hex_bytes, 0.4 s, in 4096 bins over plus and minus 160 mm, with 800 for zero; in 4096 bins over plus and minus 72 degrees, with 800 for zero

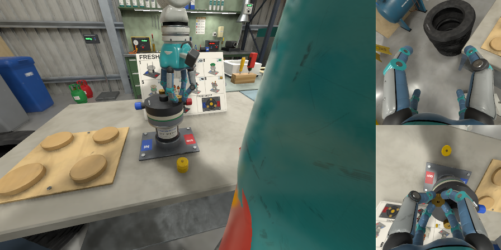R -27 135 334, 0 100 1, -93 0 37, 19, tips 0 -16 123, 16 0 122, 0 16 123, -16 0 122. L -483 40 -156, -63 71 33, 15 -30 94, 122, tips 0 68 123, 68 0 123, 0 -67 124, -68 0 123. Base. Head -58 35. Camera 324, 0 57 82, 100 0 0

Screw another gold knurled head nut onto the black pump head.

7F47FF8007F77FCD46F8B80080E8008008008007F38098098008007FF80080080080080080006B800800800800800800800800800800800800800800800800800
